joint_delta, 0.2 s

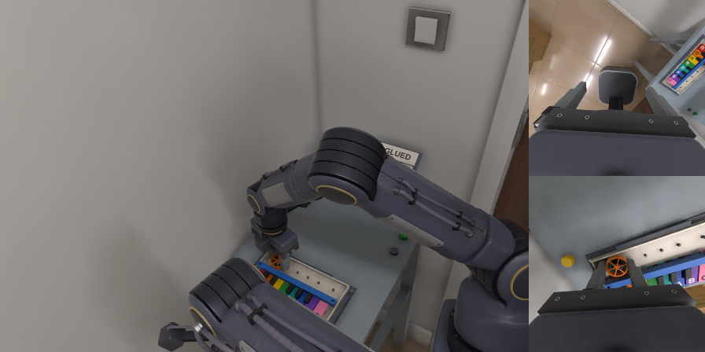R joints -17 54 -56 94 34 45 87, 483 -350 25, 0 0 -100, -74 67 0, 40. L joints -30 29 3 86 -19 77 38, 444 39 264, 0 0 -100, 0 -100 0, 110. Torso joints 502. Base. Camera 324 285 901, 18 -71 -68, -98 -13 -12

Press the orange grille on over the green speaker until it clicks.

R500500500499500501501514 B500500500
